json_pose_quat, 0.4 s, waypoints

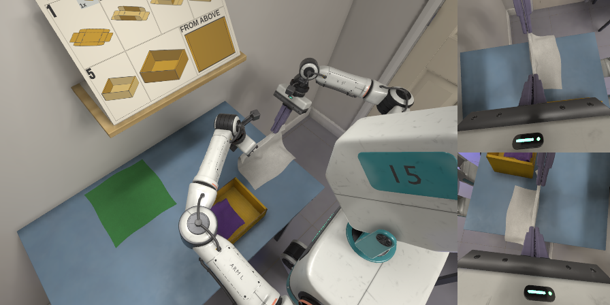R 489 -289 121, 3 42 -91, 100 -8 0, 2. L 502 -142 121, -4 -42 -91, -100 9 0, 2. Base. Camera 184 331 969, 36 -41 -84, -73 -68 2
{"right": {"position": [0.489, -0.289, 0.121], "rotation": [0.148, -0.717, -0.662, -0.158], "gripper": 0.002}, "left": {"position": [0.502, -0.142, 0.121], "rotation": [0.159, 0.660, -0.720, 0.145], "gripper": 0.002}, "base": [0.000, 0.000, 0.000]}

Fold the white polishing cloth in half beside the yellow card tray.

{"right": {"position": [0.491, -0.289, 0.101], "rotation": [0.143, -0.721, -0.660, -0.157], "gripper": 0.000}, "left": {"position": [0.505, -0.142, 0.101], "rotation": [0.157, 0.660, -0.719, 0.148], "gripper": 0.000}}
